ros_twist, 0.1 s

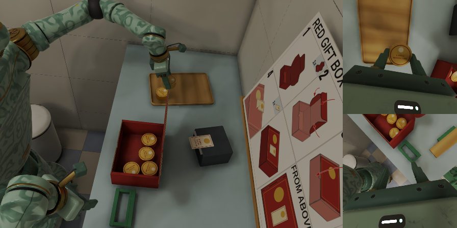R 476 -239 199, 25 44 -86, 87 -50 0, 61. L 650 305 113, 31 3 -95, 5 -100 -1, 55. Base. Camera 661 -527 919, 2 63 -77, 99 9 9

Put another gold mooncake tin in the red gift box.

right_twist: {linear: {x: 0.000, y: 0.000, z: 0.000}, angular: {x: 0.00, y: 0.00, z: 0.00}}
right_gripper: {position: 0.061}
left_twist: {linear: {x: -0.120, y: -0.247, z: 0.047}, angular: {x: 0.00, y: 0.00, z: 0.00}}
left_gripper: {position: 0.046}
cmd_vel: {linear: {x: 0.000, y: 0.000}, angular: {z: 0.00}}
